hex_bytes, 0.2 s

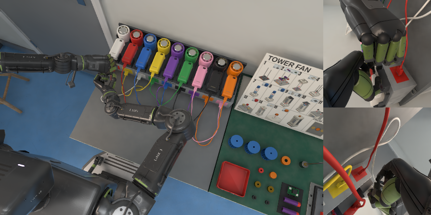R -233 866 467, 19 0 98, -88 44 17, 0, tips 18 40 106, 19 50 108, 7 45 63, -10 43 56, -22 42 51. L -226 854 510, 34 62 71, -92 3 40, 2, tips 18 -34 107, 18 -57 108, 6 -45 63, -10 -43 56, -22 -41 51. Base. Camera 951, 1 95 32, 100 -1 0

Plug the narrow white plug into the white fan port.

800800800800800800FFF800800800800800800800800800800800800800800800800800800800800800FFF800800800800800800800800800800800800800800800800800800
